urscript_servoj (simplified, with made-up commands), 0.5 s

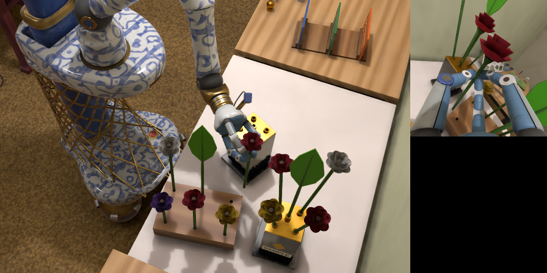R joints -25 47 -24 120 43 -65 89, 656 -107 260, 84 -54 -3, -54 -84 4, 6, tips 0 -14 146, 8 5 146, -8 5 145. Torso joints 507. Base. Camera 901 -631 1239, -31 44 -84, 82 58 0
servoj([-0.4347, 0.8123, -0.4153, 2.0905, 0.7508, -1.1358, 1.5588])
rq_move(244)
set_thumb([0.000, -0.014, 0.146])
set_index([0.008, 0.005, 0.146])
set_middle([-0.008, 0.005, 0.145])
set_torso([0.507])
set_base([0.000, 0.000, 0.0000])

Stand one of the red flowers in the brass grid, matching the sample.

servoj([-0.6067, 0.7200, -0.3825, 1.9239, 1.0397, -1.0698, 1.1623])
rq_move(255)
set_thumb([0.000, -0.007, 0.143])
set_index([0.007, 0.000, 0.144])
set_middle([-0.007, 0.000, 0.144])
set_base([0.000, 0.000, -0.0001])
